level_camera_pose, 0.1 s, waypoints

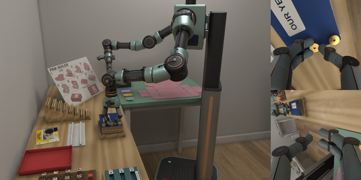R -181 452 1706, 12 63 -77, -9 78 62, 10, tips 0 -14 146, 12 13 146, -12 13 146. L -121 583 1168, 0 100 1, 97 0 -26, 8, tips 0 13 145, 12 -12 147, -12 -12 146. Base. Camera 668, 0 33 94, 100 1 0
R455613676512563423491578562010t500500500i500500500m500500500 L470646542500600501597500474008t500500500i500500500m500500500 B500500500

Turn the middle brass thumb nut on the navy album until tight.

R455613677512563423490578562010i500499499 L469646542500600501584501445000t500486493i500511495m500510496
